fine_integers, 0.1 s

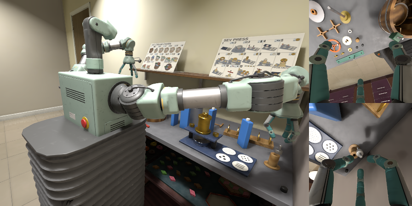R 439 -667 935, 2 -11 -99, 6 -99 11, 37, tips 0 -27 146, 23 13 146, -23 13 146. L 501 307 1095, 0 0 -100, 0 -100 0, 142, tips 0 82 147, 71 -41 147, -71 -41 147. Base. Camera -304 -548 1213, 77 57 -28, 60 -80 4
43888,-66683,93466,30342,920,229,3716,0,-2693,14638,2292,1332,14639,-2272,1324,14599,50147,30719,109472,-31406,0,28,14210,0,8200,14657,7107,-4109,14653,-7107,-4104,14654,0,0,0

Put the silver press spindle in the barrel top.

43978,-66774,92469,30530,945,-181,3754,0,-2666,14616,2322,1306,14634,-2300,1346,14610,50149,30712,109465,-31412,2,33,14210,0,8202,14656,7107,-4109,14652,-7109,-4105,14653,1,1,-2
